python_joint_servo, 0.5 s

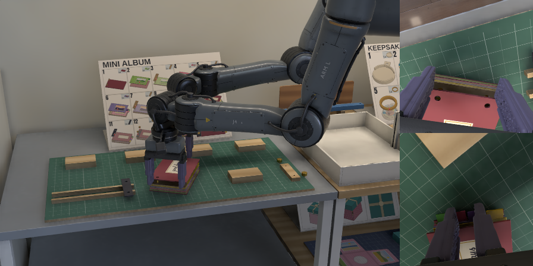R joints 18 -8 -24 70 -20 -90 -46, 480 -18 50, -1 -1 -100, -100 -1 1, 22. L joints 9 -1 -9 83 -10 -92 -70, 479 165 51, 0 1 -100, 100 1 0, 76. Torso joints 662. Base. Camera 80 1380 702, 23 -90 -37, -97 -24 -1
right.servo_j([0.310, -0.133, -0.412, 1.221, -0.345, -1.567, -0.801])
right.gripper.move(0.022)
left.servo_j([0.159, -0.024, -0.155, 1.454, -0.181, -1.612, -1.224])
left.gripper.move(0.076)
torso.move(0.662)
base.move(0.000, 0.000, 0.000)

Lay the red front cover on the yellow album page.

right.servo_j([0.315, -0.134, -0.426, 1.194, -0.338, -1.532, -0.794])
left.servo_j([0.160, -0.026, -0.149, 1.431, -0.184, -1.590, -1.228])
